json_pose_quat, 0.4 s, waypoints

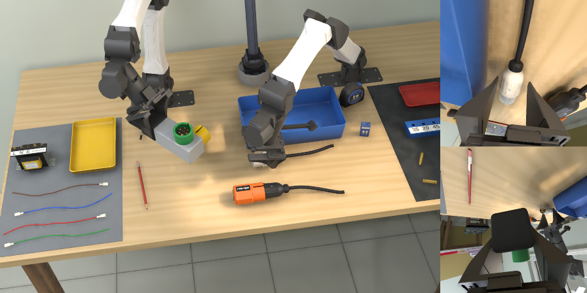R 315 -310 151, 43 48 -76, -70 71 5, 56. L 370 -8 30, -9 -25 -96, 99 6 -11, 58. Camera 1383 -205 1250, -66 4 -75, 12 99 -6
{"right": {"position": [0.315, -0.310, 0.151], "rotation": [0.307, -0.348, 0.873, 0.154], "gripper": 0.056}, "left": {"position": [0.370, -0.008, 0.030], "rotation": [0.053, 0.674, 0.727, -0.123], "gripper": 0.058}}

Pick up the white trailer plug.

{"right": {"position": [0.315, -0.310, 0.150], "rotation": [0.306, -0.348, 0.873, 0.154], "gripper": 0.046}, "left": {"position": [0.369, -0.009, 0.020], "rotation": [0.053, 0.674, 0.726, -0.125], "gripper": 0.031}}
